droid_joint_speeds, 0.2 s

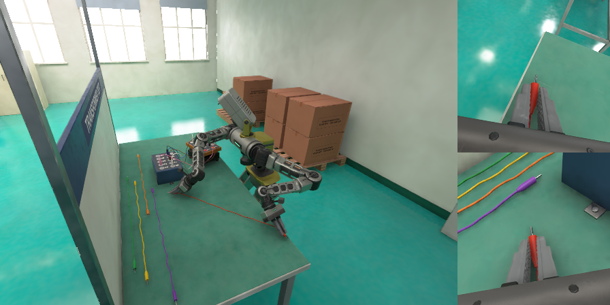R joints 96 -19 -116 58 61 -86 -67, 567 63 15, 66 -39 -64, -50 -86 0, 10. L joints 103 123 -111 133 31 -105 -73, 162 601 30, -15 75 -64, 98 19 0, 11. Torso joints 270. Base. Camera 734 1214 858, -37 -81 -46, -91 41 2

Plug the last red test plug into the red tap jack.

[0.00, 0.00, 0.00, 0.00, 0.00, 0.00, 0.00, 1.00, 0.00, 0.00, 0.00, 0.00, 0.00, 0.00, 0.00, 1.00, 0.000, 0.000, 0.000, 0.00]
